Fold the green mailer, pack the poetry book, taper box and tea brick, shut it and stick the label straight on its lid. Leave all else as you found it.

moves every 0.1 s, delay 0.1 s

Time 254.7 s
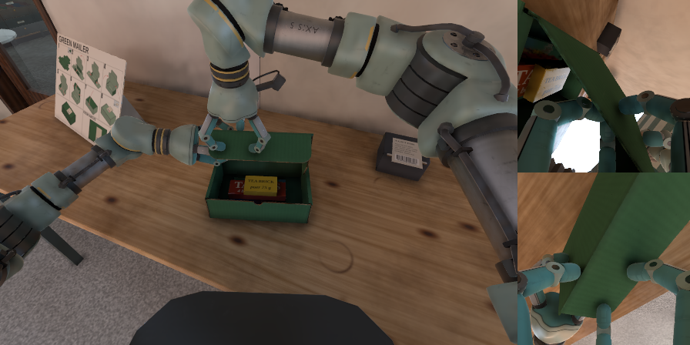C545 R488579353501599517493517402058t500463638i532519638m468518638e554531320 L485594364598520508504446584013t500527635i507500631m492500631e393588299 E502545

L473499499t500507503i520485500m482486501
L466498501t500504499i517486501m482485501
Rm499501500 L463498502t500501495i507493501m486488500
L463498502t500498495i500499501m495495500
Rm498501501 L462499501t500496497m502502501
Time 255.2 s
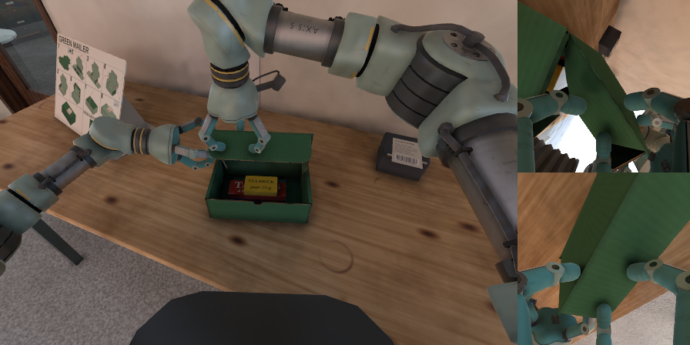C545 R488579353501599517493517402058t500463638i532519638m469518638e554531320 L472594365598520508504446584047t500533635i525485632m472483632e388587295 E502545

L463498501t500494498m505504501
Rt500501500 L473498500
Lm503502500
hold
hold
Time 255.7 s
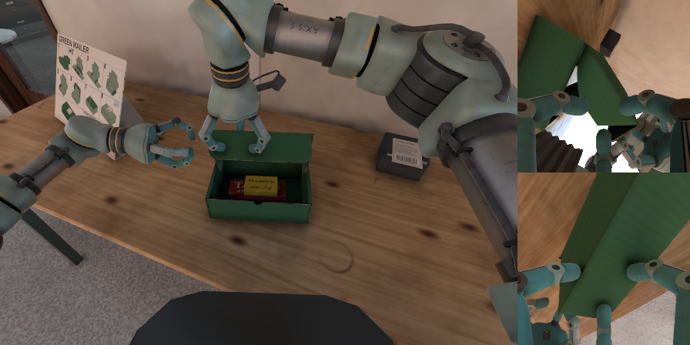C545 R489579353501599517493517402058t500463639i532519638m468519639e554531320 L460594365598520508504446584038t500527632i523486633m476486633e384584293 E502545

hold
Rm499500500 L501499499
L497500502502502505500t500507503i508496505m492496505
L489504507506506514500t500511509i515491514m485491514
L483506512509509522500t500521513i518490512m482490512
L479508515511511527500i513492508m487492508
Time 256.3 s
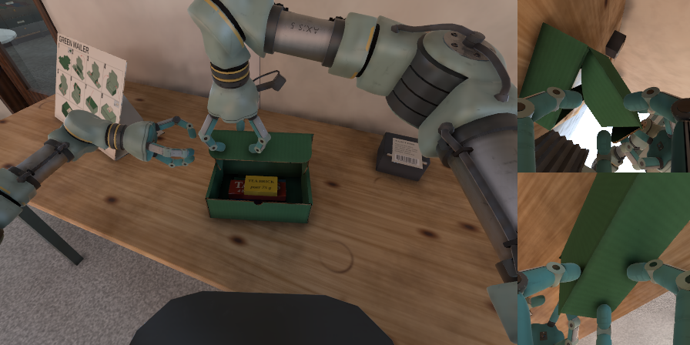C545 R489579353501599517493517402058t500463639i532519638m468519638e554531320 L458596367596528505512444582060t500536639i534480642m466480642e384582294 E502545

L481509515511511528500
L484510514511511528500t500505502
L490514513511511528500t500501500i501500500
Ri501499500 L497518513511511528500t500501500
Rm500499500 L506524513511511528500
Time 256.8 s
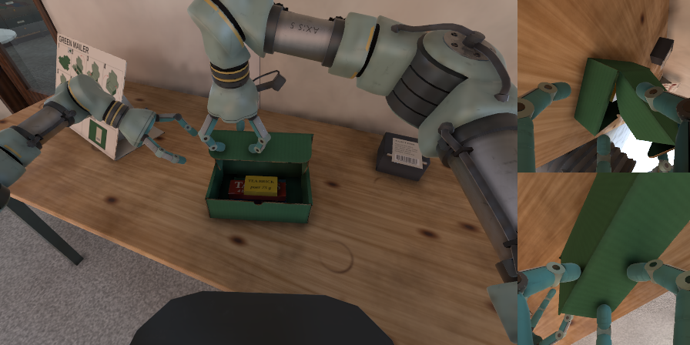C545 R489579353501599517493517402058t500463639i532519638m468519638e554531320 L450602373577564498548444568084t500550647i544475647m456475647e390568304 E502545

L514528512511511528500
L520531511511511528500
L523532510512511528500
L527529507510509524500
Rm500499501 L531523502507506516500
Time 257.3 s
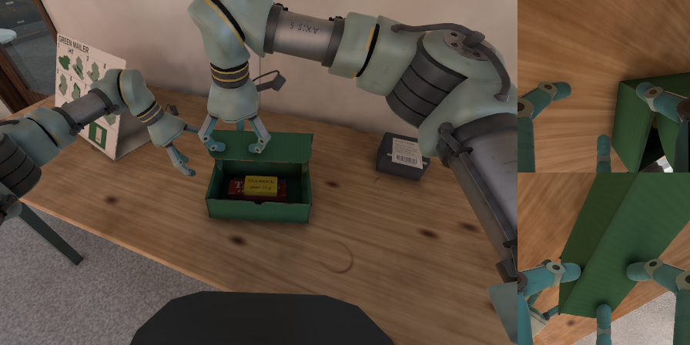C545 R488579353501599517493517402058t500463639i532518638m468519638e554531320 L455616379544590500578461549084t500550647i544475647m456475647e401562313 E502545

Ri500500501 L529514498504503508500
hold
L508501497
Ri500501500m500499500 L501499498500500500500
hold
